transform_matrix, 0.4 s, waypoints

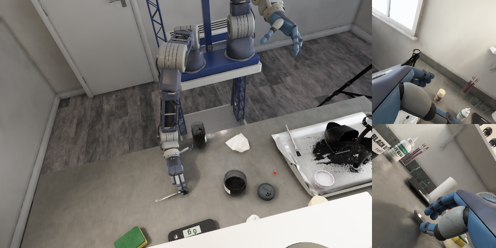R 834 -319 24, 61 -1 -79, 79 -1 61, 13, tips 12 25 104, 20 49 105, 5 52 104, -8 36 48. L 683 82 448, 70 -61 -38, -61 -78 13, 81, tips 13 10 103, 18 -89 104, 3 -89 105, -11 -90 102. Camera 1288 -267 853, -68 2 -73, 19 97 -15
right matrix: 0.016 0.791 0.611 0.834 1.000 -0.013 -0.010 -0.319 0.000 0.611 -0.791 0.024; gripper: 0.013; thumb: 0.012 0.025 0.104; index: 0.020 0.049 0.105; middle: 0.005 0.052 0.104; ring: -0.008 0.036 0.048
left matrix: 0.374 -0.614 0.695 0.683 -0.139 -0.778 -0.612 0.082 0.917 0.132 -0.376 0.448; gripper: 0.081; thumb: 0.013 0.010 0.103; index: 0.018 -0.089 0.104; middle: 0.003 -0.089 0.105; ring: -0.011 -0.090 0.102

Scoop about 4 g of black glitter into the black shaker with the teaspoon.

right matrix: 0.016 0.841 0.540 0.815 1.000 -0.014 -0.008 -0.322 0.001 0.541 -0.841 0.038; gripper: 0.029; thumb: 0.012 0.018 0.105; index: 0.020 0.060 0.105; middle: 0.005 0.059 0.105; ring: -0.008 0.034 0.055
left matrix: 0.373 -0.614 0.696 0.683 -0.139 -0.778 -0.612 0.082 0.917 0.131 -0.376 0.448
